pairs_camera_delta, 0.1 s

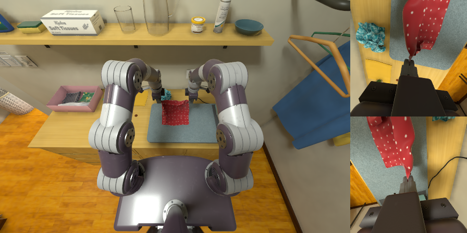R 106 -103 787, 0 46 89, 0 -89 46, 2. L -108 -103 786, 0 46 89, -1 89 -46, 2. Base. Head 0 57. Camera 1679, 0 -54 -84

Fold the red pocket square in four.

R: position x=+2 y=+0 z=+0 grip=-2 | L: position x=-2 y=+0 z=+0 grip=-1
